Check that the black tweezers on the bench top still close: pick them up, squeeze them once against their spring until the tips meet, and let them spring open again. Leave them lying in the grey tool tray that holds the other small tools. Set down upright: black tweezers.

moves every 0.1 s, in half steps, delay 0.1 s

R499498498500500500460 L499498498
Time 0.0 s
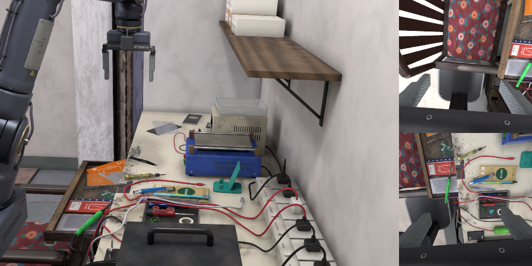C519 R457571563500600500600500502110e426503491 L350589575500600500600500502110e293511524

R497502504500504500460
R498510513500512500460
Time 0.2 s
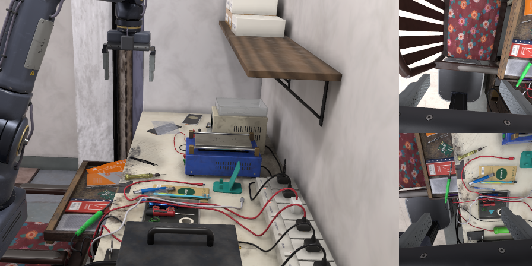C519 R457571563500600500600500502109e426503492 L350589575500600500600500502110e293511524

R497518524500520500460 L496500497
R499524537500528500460
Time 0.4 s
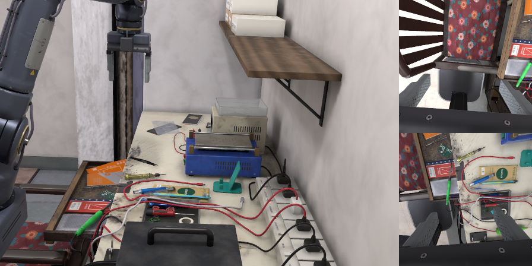C519 R457573565500600500600500496080e426503493 L350589575500600500600500502110e293511524

R498530544502534499460
R497532547502536499462
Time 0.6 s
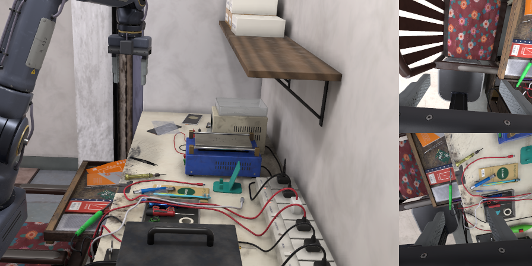C519 R457576570500600500599500484059e425504498 L349589575500600500600500502110e293511524

R496532545502536499500
R499532546500536500500
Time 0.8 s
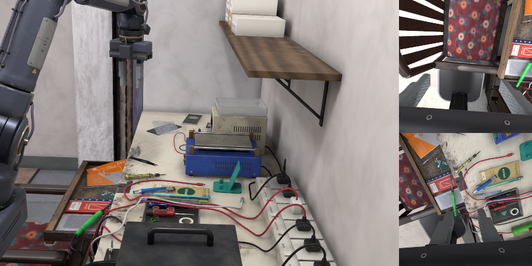C519 R457580575500600500596500471030e424505504 L349589575500600500600500502110e293511524

R497532547500538500500
R497532547502538499500
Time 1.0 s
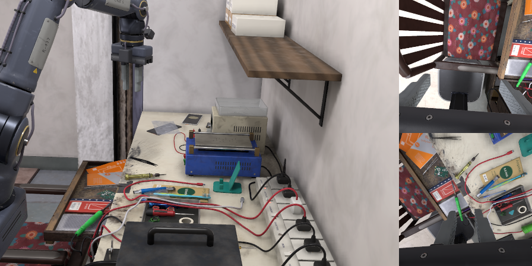C519 R457584581500600500590500457028e424507510 L349589575500600500600500502110e293511524

R499532546503536501500
R498532544503536501500
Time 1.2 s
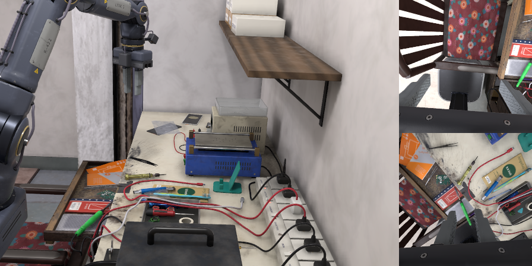C519 R457587586500600500583500445028e423510516 L349589575500600500600500502110e293511524

R496534545502536499500
R496536545502536499500
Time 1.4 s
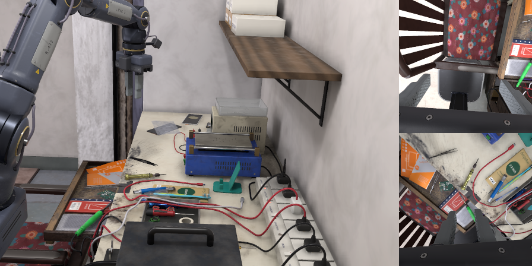C519 R457591591500600501575501433028e422513522 L350589575500600500600500502110e293511524

R498536544500536500500
R500536543500538500500
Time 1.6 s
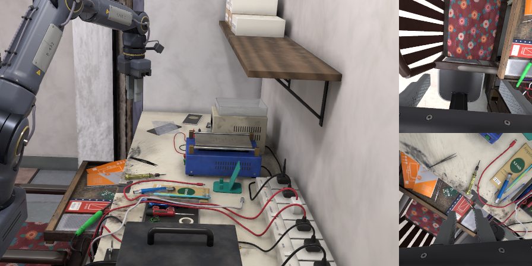C519 R457596596500600501565501424028e422516527 L349589575500600500600500502110e293511524

R499536541502536499500
R498538539502536499500
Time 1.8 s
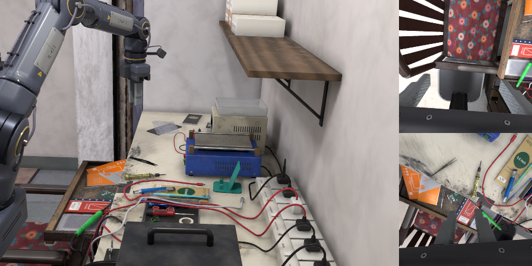C519 R457600601500600500553500415028e421520533 L349589575500600500600500502110e293511524

R496540540502536499500
R496542540502536499500
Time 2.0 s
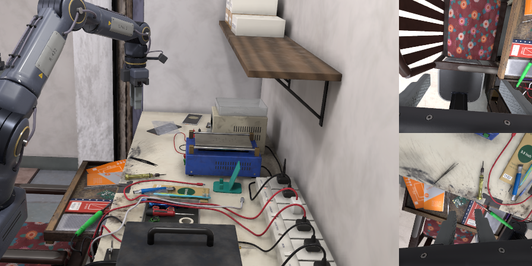C519 R457604606500600501541500409028e421524537 L349589575500600500600500502110e293511524

R498542539503538501500
R499542537501538502500
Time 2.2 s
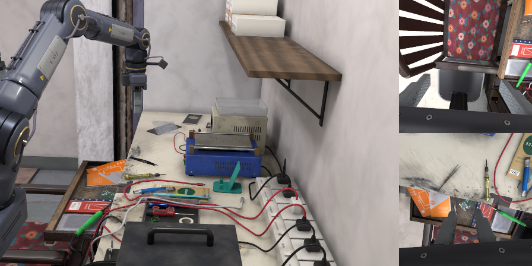C519 R456609611500600501528501404028e420529542 L349589575500600500600500502110e293511524

R498542535500536500500
R498546535502536499500
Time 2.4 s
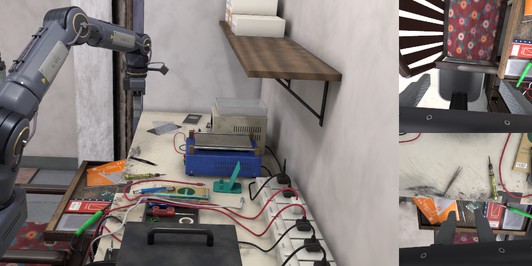C519 R456614615500600501514501401028e420535546 L349589575500600500600500502110e293511524

R497548533502536499500
R500548530502536499500
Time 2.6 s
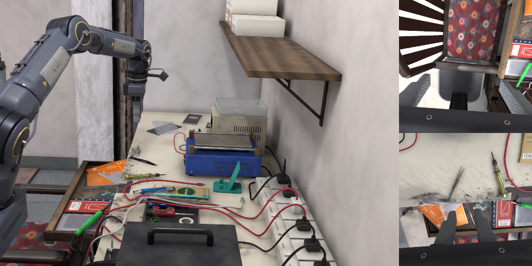C519 R456619619500600501500501400028e420541550 L349589575500600500600500502110e293511524

R500552530502538499500
R499554528502536499500
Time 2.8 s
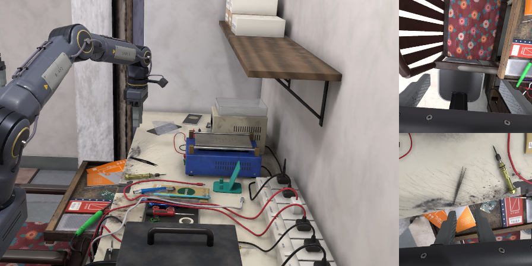C519 R456625622501600501486501401028e421546553 L349589575500600500600500502110e293511524

R499558523500536500500
R498558522501536502500
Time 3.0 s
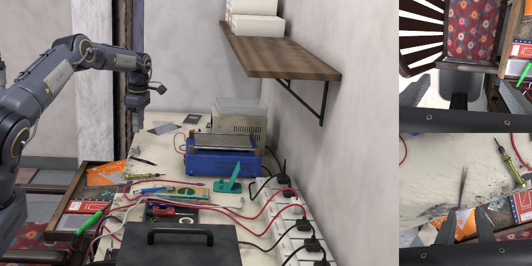C519 R456631625501600501472501404028e421553556 L349589575500600500600500502110e293511524

R498552514503530501500
R497538508502522499500
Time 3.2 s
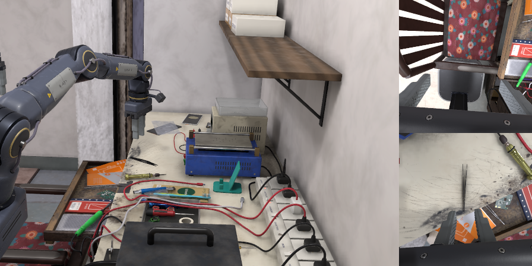C519 R456638628500600501460501408028e422561558 L349589575500600500600500502110e293511524

R497520504502512499500
R498508501
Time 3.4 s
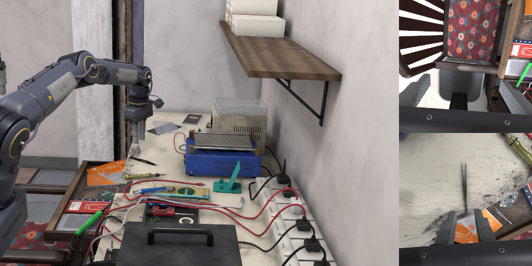C519 R456642629501600501453501412028e423565559 L349589575500600500600500502110e293511524

hold
R498498496500500500500
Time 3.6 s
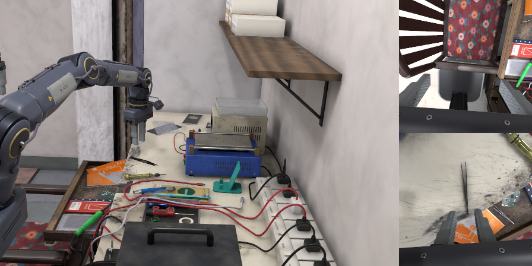C519 R456643629501600502453502412028e423566559 L349589575500600500600500502110e293511524

hold
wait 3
R495494496
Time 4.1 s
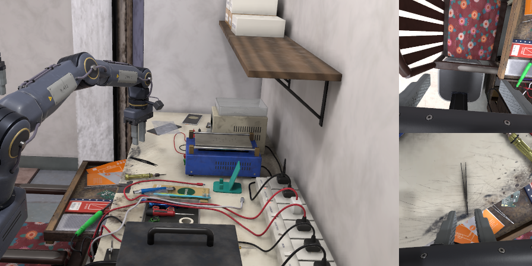C519 R456643629501600501453502412028e423566559 L349589575500600500600500502110e293511524

hold
hold
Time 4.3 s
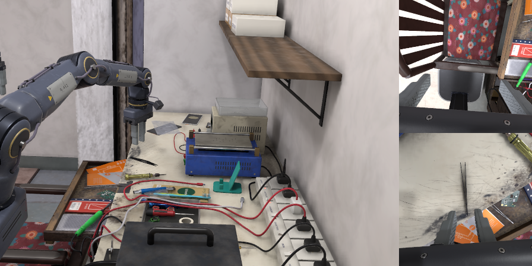C519 R456642629501600501453502412028e423565559 L349589575500600500600500502110e293511524

hold
R503510494
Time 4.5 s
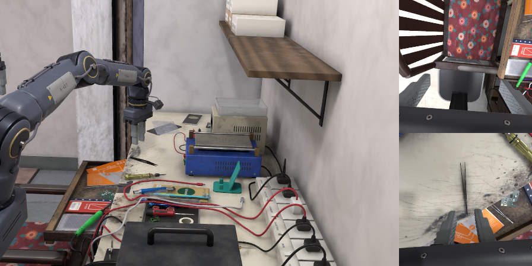C519 R456642629501600501453502412028e423565559 L349589575500600500600500502110e293511524

R509526491
R514546488498500501500
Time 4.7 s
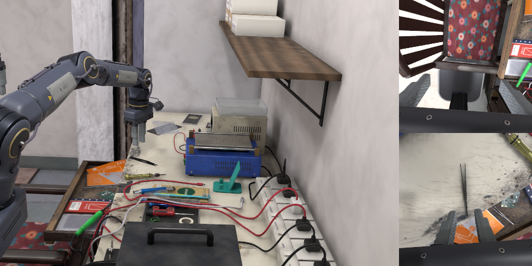C519 R457644628501600501453502412028e423565559 L349589575500600500600500502110e293511524

R516556487
R512552489498500501500
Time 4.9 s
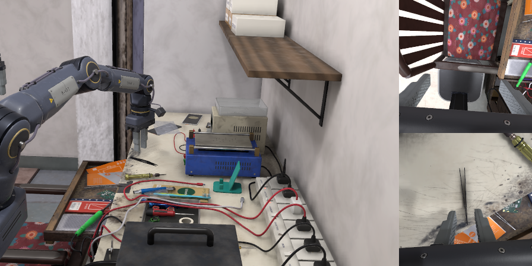C519 R459650627500600500453500412028e424569559 L349589575500600500600500502110e293511524

R505542493
R500528496
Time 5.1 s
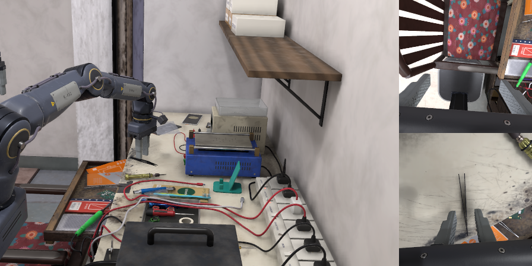C519 R460656626500600500453500412028e426573559 L350589575500600500600500502110e293511524

R498516496
R499506498
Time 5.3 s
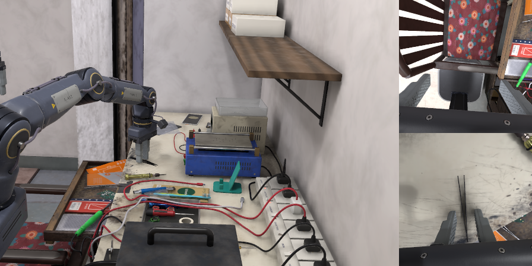C519 R460659626500600500453500412028e426576559 L349589575500600500600500502110e293511524

hold
R496498497
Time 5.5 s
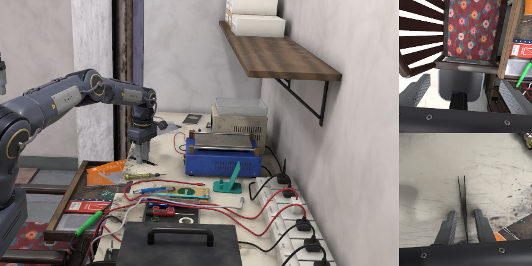C519 R460659626500600500453500412028e427577559 L349589575500600500600500502110e293511524

R496498497500500500479
hold
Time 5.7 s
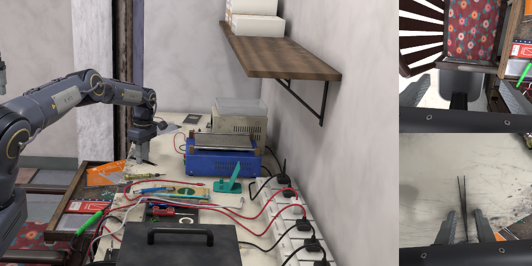C519 R460659626500600500453500412028e426577559 L349589575500600500600500502110e293511524

hold
hold
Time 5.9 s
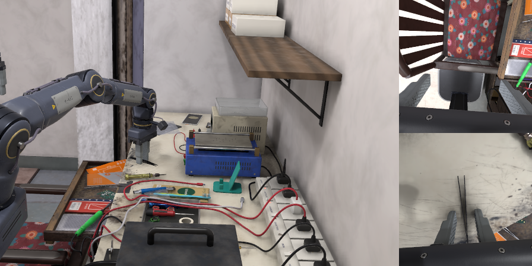C519 R460659626500600500452500412025e427577559 L349589575500600500600500502110e293511524

hold
hold
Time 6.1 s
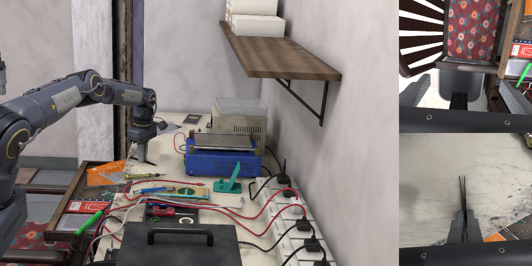C519 R460659626500600500452500412005e427577559 L349589575500600500600500502110e293511524

R498494496
R496482497
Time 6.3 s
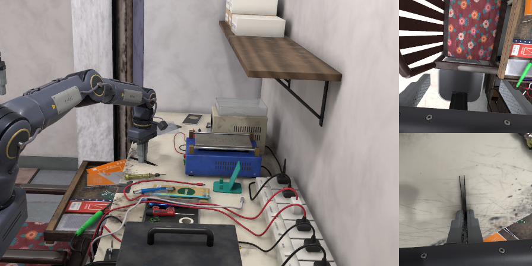C519 R460659626500600500452500412005e427577559 L349589575500600500600500502110e293511524

R496466500
R496448500
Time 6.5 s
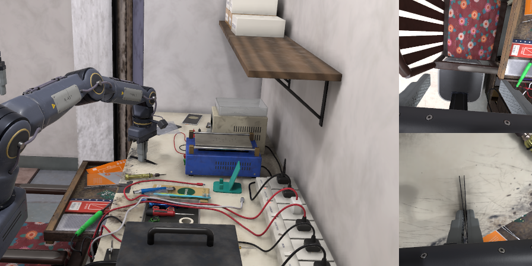C519 R460657626500600500453500412005e426576559 L350589575500600500600500502110e293511524

R495438498
R495442498
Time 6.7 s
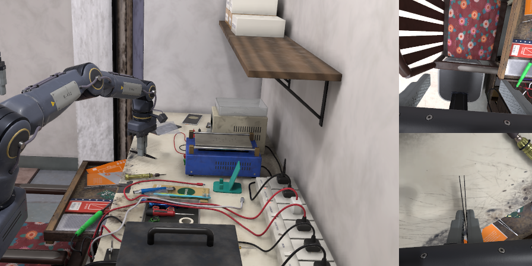C519 R459651627500600500452500412005e426573559 L349589575500600500600500502110e293511524

R495458498
R496478497
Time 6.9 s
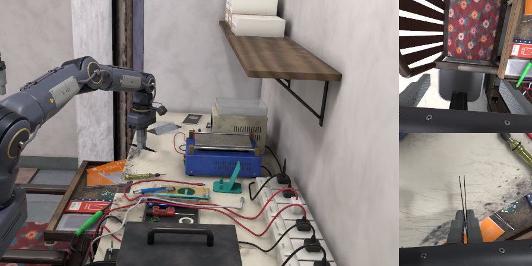C519 R459646627500600500453500412005e425568558 L349589575500600500600500502110e293511524

hold
hold
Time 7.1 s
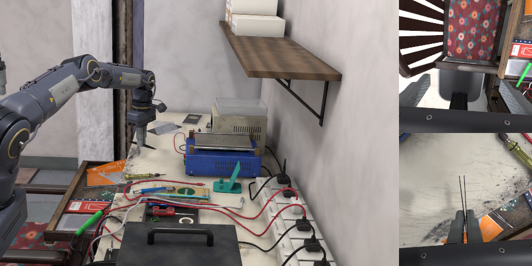C519 R459644627500600500452500412005e425567558 L349589575500600500600500502110e293511524

hold
R498498496500500500495
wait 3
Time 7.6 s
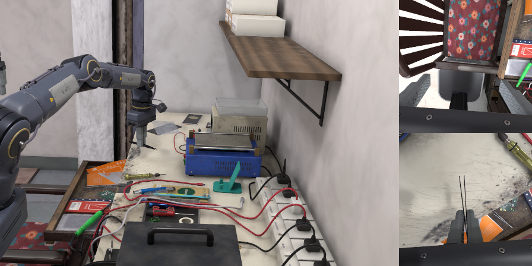C519 R459644627500600500452499412005e425567558 L349589575500600500600500502110e293511524

hold
hold
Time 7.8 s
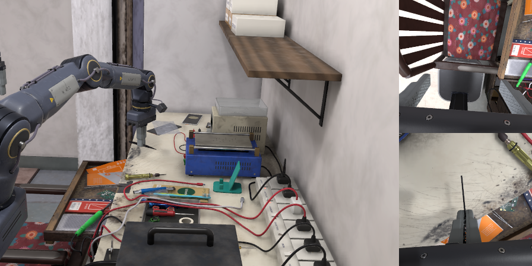C519 R459644627500600500453499412001e425567558 L349589575500600500600500502110e293511524

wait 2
R499494480502494499500
R498492456502488499500e478434493
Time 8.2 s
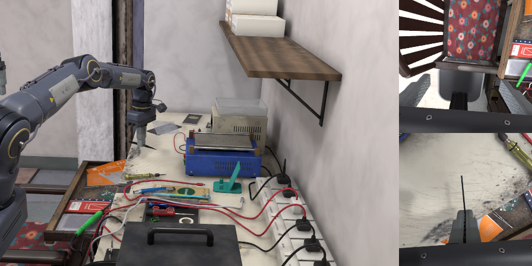C519 R459644626500600500453500412001e425567558 L350589575500600500600500502110e293511524

R495488430500482500500
R498488409500478500500
